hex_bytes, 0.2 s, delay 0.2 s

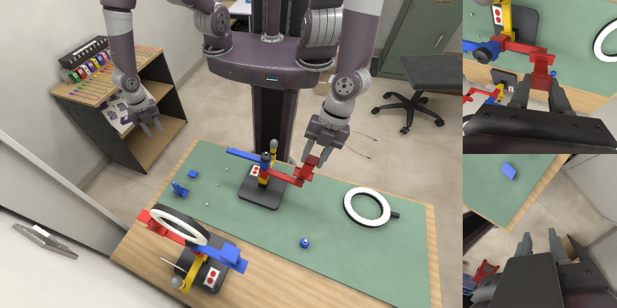R -356 568 590, 1 100 1, -90 1 -43, 33. L 175 517 372, -25 95 -21, 90 14 -42, 35. Base. Camera 765, -8 78 62, 99 11 0

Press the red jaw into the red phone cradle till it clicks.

800800800800800800A4E7EA7B47BD7A080581780A800800800
